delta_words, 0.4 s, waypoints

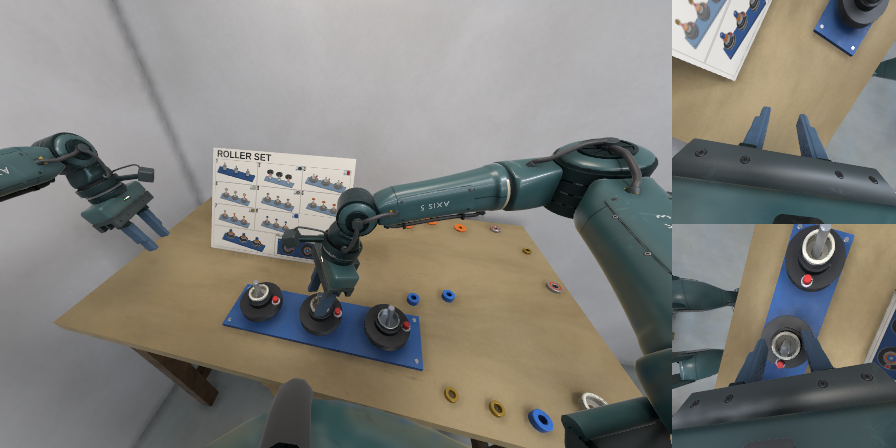R -38 394 264, -33 94 -11, -31 0 95, 47. L -416 345 388, 28 96 2, 7 0 -100, 38. Base. Camera 491, 0 61 79, 100 0 0

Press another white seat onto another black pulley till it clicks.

R right 0 tipaway 0 close 18 L ccw 1 B500500500
